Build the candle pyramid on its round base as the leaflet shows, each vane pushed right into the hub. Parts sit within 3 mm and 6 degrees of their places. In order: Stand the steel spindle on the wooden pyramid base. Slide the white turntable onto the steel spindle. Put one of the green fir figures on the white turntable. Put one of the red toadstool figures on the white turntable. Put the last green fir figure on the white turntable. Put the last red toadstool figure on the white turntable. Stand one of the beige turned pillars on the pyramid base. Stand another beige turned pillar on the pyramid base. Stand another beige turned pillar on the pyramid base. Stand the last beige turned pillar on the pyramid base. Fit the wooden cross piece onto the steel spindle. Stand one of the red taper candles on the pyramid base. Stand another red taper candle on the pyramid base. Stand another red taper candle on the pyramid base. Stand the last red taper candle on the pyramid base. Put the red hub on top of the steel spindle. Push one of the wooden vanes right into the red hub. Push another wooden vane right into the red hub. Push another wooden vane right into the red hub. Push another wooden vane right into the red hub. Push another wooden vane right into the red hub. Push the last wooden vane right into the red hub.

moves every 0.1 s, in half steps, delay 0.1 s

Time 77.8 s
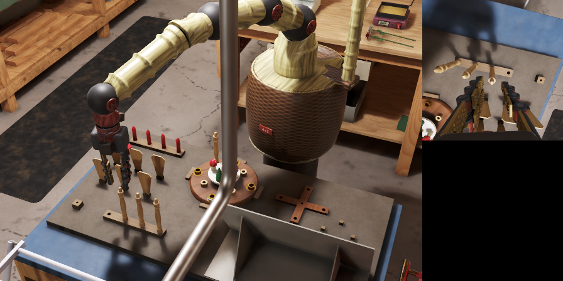C537 R424752541500600500401500517034e497665616

R504498504
hold
hold
hold
R501498501
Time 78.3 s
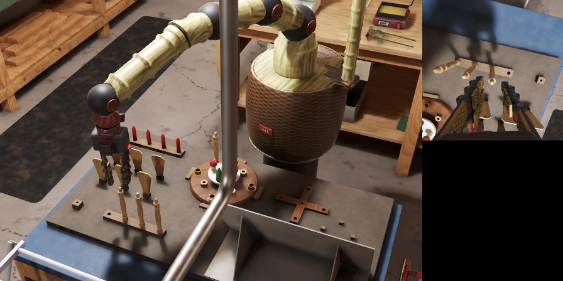C537 R424753541500600500401500517034e497664616

R501514501
R504550502
R506580503
R504590504
R500574503
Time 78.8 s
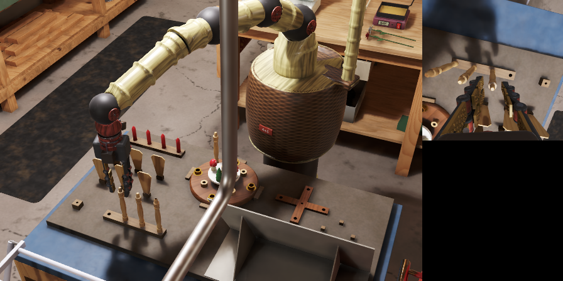C537 R424762541500600501401500517034e496669615

R501550504
R504526504
hold
hold
hold
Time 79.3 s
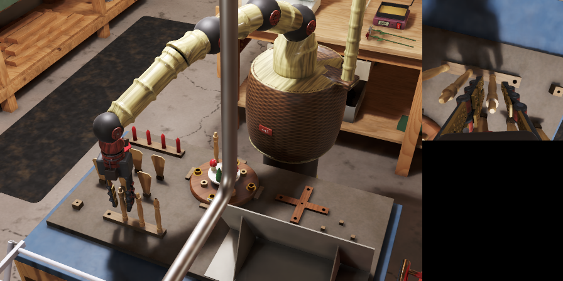C537 R424775541500600500401500517034e495675614

R500496503500500500466
hold
hold
Re499530496
hold
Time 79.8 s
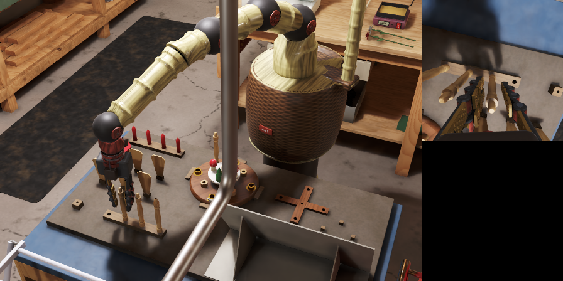C537 R424774541500600500401500517031e495675614

hold
hold
hold
hold
hold
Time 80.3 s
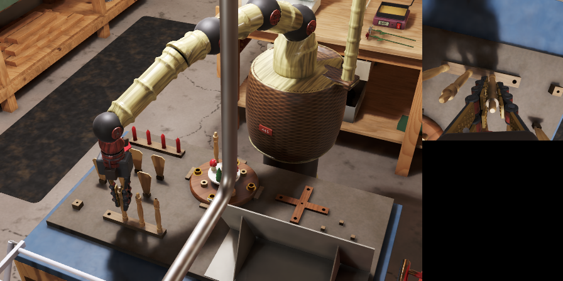C537 R424774541500600500401500517014e495675614

R503492503
R503484503
R503474503
R503468503
R504450504
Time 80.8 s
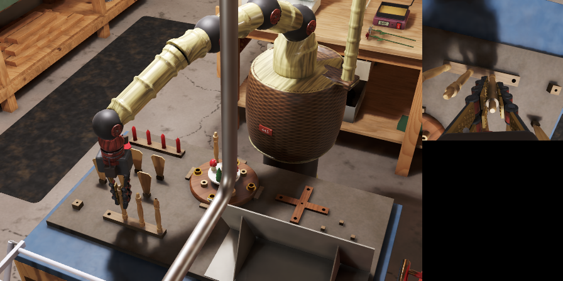C537 R424771541500600500401500517014e495674614

R507418507
R522402515
R551418532
R579456547
R592484556
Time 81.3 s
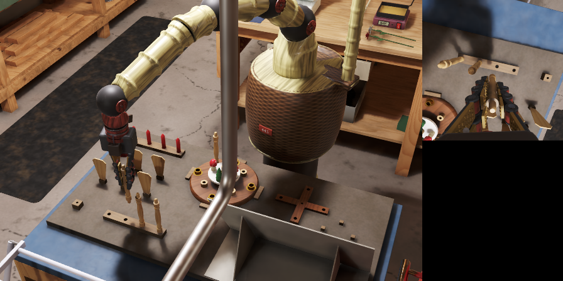C537 R431754545499600500401499517014e500658618

R598504559
R599510561
R599510561
R601508559
R599508561
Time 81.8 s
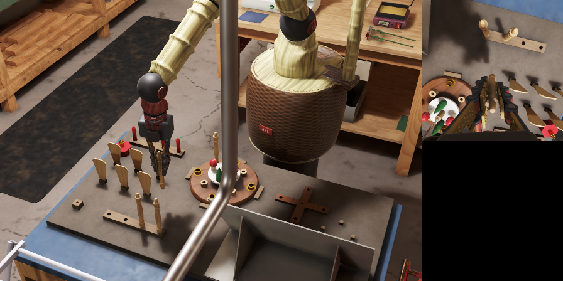C537 R456756560499600500401499517014e516637629

R599506561
R599510561
R598516559
R579524550
R546528529
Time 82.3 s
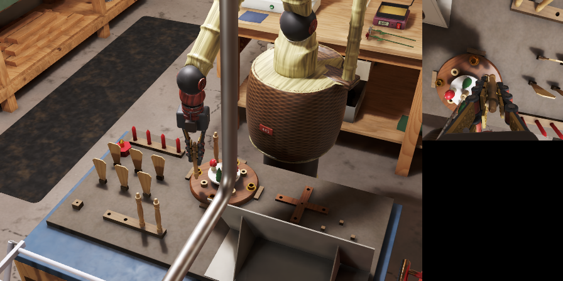C537 R481760574499600500401499517014e530625638

R516526512
R501516504
hold
hold
hold
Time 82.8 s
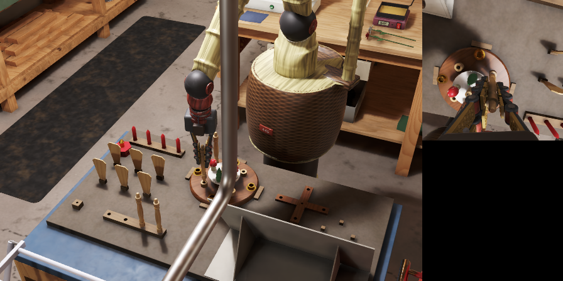C537 R485765577500600501401500517014e531625639

hold
hold
R499494501
hold
hold
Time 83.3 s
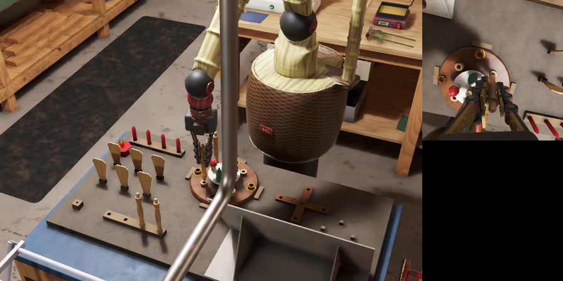C537 R485764577500600500401500517014e532625639

hold
hold
R500502503
R499508501
R498516504
R498518504
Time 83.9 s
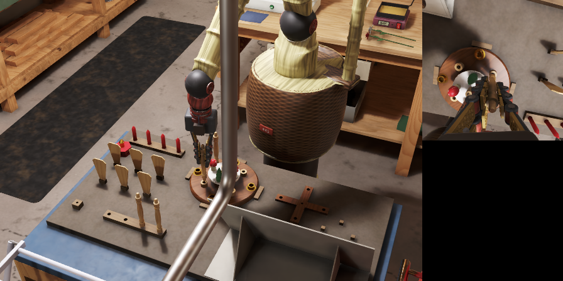C537 R485765577500600500401500517014e531625639

R500520503
R500518503
R500512503
hold
hold
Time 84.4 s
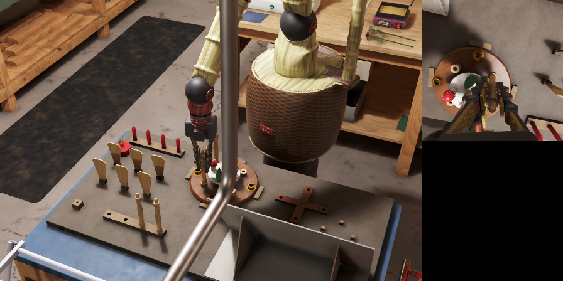C537 R485770577500600501401500517014e530628637

R500498503500502500513
hold
R500498503500500500500
Re493496490
hold
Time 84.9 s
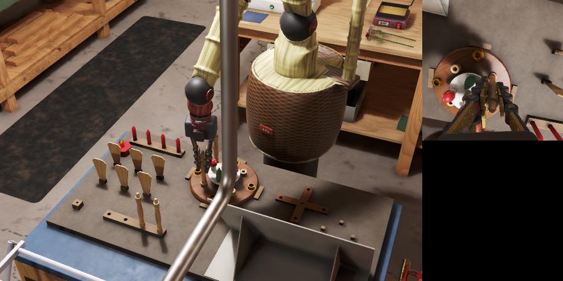C537 R484770577500600501402500517016e530628637

hold
hold
hold
R501490504
R500460503
R500426503
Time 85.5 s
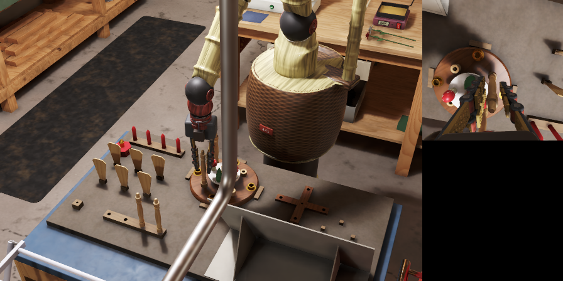C537 R484770577500600501402500517027e530627636

R499406501
R499406501500500500507
R485418489
R467434473
R447468454
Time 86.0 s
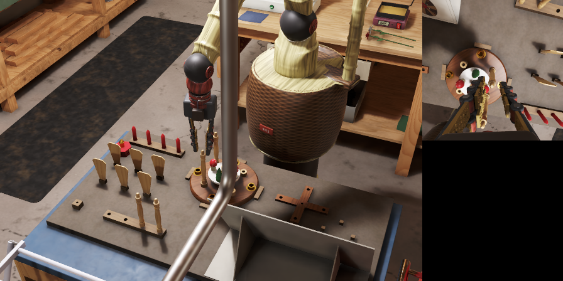C537 R484752577499600500402499517027e535618643

R430496439
R422510433
R419506433
R422500436
R423498435
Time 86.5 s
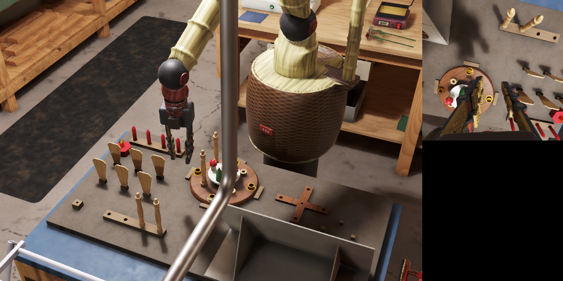C537 R467747561501600501402500517034e524627632

R423502435
R422506433
R421514434
R425518439
R441518454
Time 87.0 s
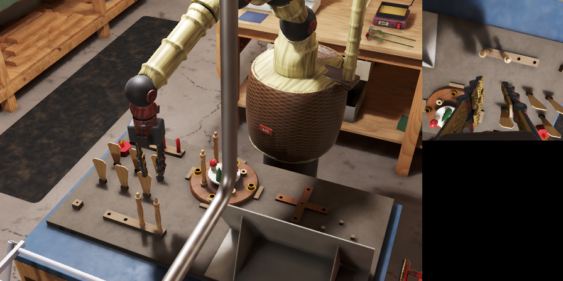C537 R447749543501600501402500517034e510646619

R460512469
R482504487
hold
hold
hold
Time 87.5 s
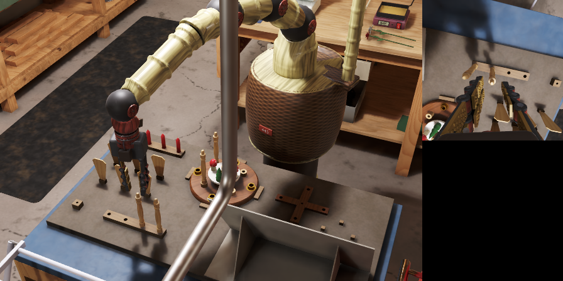C537 R437752535500600501402500518034e504658613

hold
R500536500
R501574501497500500500
R503598503
R501586504
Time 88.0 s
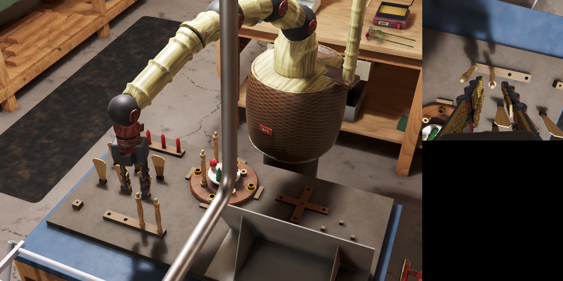C537 R438759535500600500402500517034e504662612

R501560504
R503534506
R501512504
hold
hold
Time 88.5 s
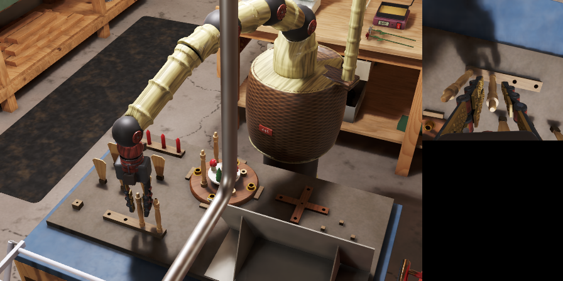C537 R438774535500600500402500517034e502668611

R500496503500500500466
hold
hold
hold
hold
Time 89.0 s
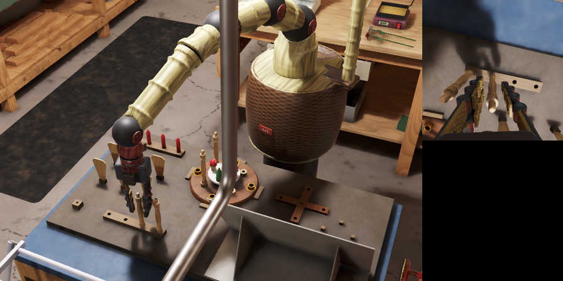C537 R438774535500600500402500517032e502668611

hold
hold
hold
hold
hold
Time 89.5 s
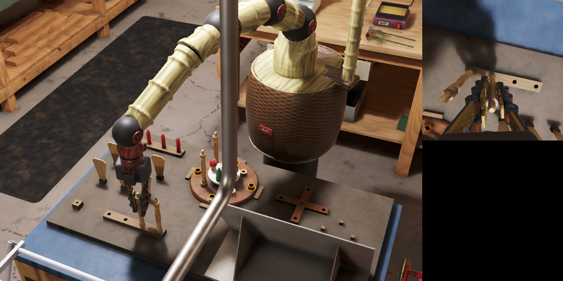C537 R438774535500600500402500517014e502668611

hold
R501488504
R501478504
R501468504
R501458504
R505432506
